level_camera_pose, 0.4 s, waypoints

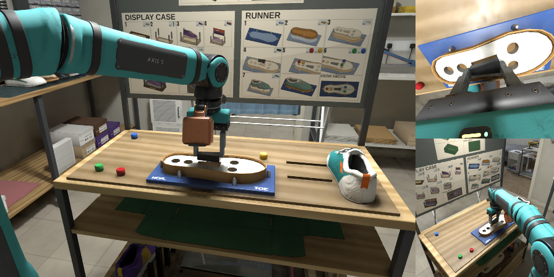R 0 337 752, 0 100 0, 98 0 -21, 64. Camera 423, 0 37 93, 100 1 0
R500584438500600500598500479064

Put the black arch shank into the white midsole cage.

R500590438500600500597500478054
